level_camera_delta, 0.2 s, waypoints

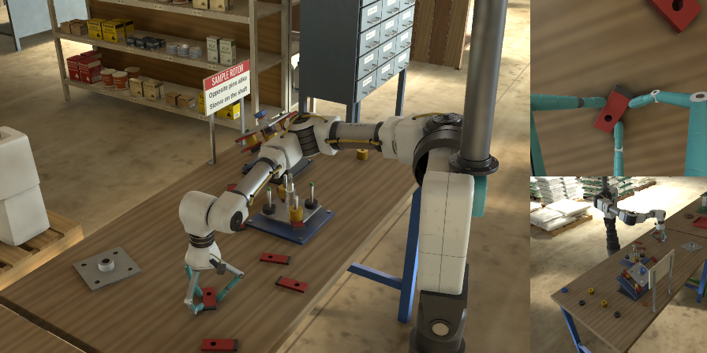R -159 1010 1171, 0 100 0, -99 0 -13, 41, tips 0 -29 166, 21 13 167, -23 14 167. Base. Camera 988, -1 48 88, 100 1 0

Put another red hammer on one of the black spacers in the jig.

R501505500500499500475t500515493i486491492m514490493 B500500500
